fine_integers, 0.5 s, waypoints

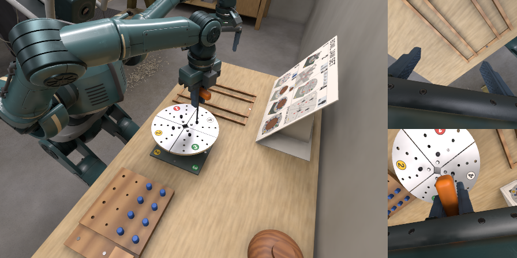R 426 27 201, 0 1 -100, 39 92 1, 17. L 380 349 203, 0 1 -100, -84 -54 -1, 106. Base. Camera 592 -429 617, -24 62 -75, 91 40 5
42559,2664,20063,-6276,-30761,-92,1712,38044,34864,20348,-27459,15080,22,10625,0,0,0

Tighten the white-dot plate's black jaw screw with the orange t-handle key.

42595,2556,19937,10640,-29597,-23,0,38034,34843,20322,-27462,15079,27,10625,-4,4,0
